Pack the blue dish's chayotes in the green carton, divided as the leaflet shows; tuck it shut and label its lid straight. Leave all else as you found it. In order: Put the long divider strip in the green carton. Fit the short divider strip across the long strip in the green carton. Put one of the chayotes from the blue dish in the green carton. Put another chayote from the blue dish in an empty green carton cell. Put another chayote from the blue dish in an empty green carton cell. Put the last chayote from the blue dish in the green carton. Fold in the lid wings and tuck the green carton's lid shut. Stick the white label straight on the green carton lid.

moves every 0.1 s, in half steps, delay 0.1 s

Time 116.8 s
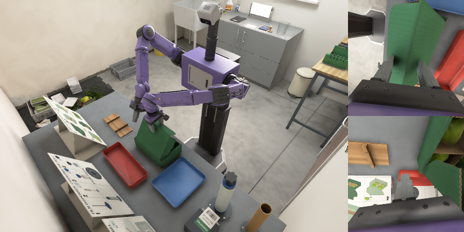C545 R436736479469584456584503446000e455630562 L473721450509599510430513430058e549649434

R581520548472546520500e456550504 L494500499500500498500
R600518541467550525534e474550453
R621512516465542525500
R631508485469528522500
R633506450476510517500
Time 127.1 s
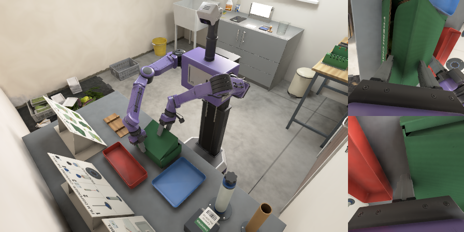C545 R450755434524594476571500571000e454681526 L479742456467588467438453437059e551639440

hold
hold
R498502498
hold
hold
R498502498
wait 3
L504506503
L509512509
L516520514
L519526520500500500514e490510499
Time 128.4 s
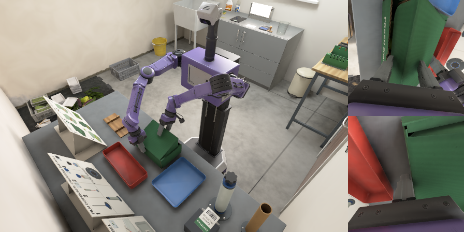C545 R450755434524594476571500571000e454681526 L479742457467588467438453438059e551639440

L521530521
L521536521502500498522
L519538518
L510532511
L507530507
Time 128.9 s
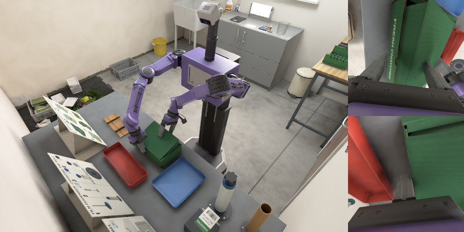C545 R450755434524594476571500571000e454681526 L483747460467588466438452438091e548641441

L507528505
L505528505
L502526502500500500500
L500522502
L500518500
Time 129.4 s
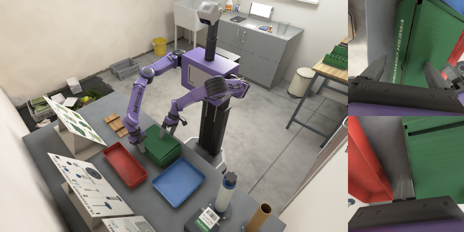C545 R450755434524594476571500571000e454681526 L484753461467588467438453437090e545644441

L500512500
hold
hold
hold
hold
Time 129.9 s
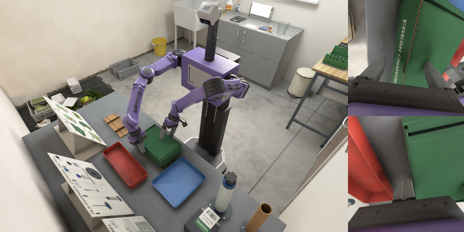C545 R450755434524594476571500571000e454681526 L484755461467588466438453437090e544645442

hold
R495482495 L500478500
R490462489 L500454500e526474495
R492432489 L500426498e540458495
R499412496 L505414491500498498460e550450495
R519402510502498502500 L521420463496492499460e557450492
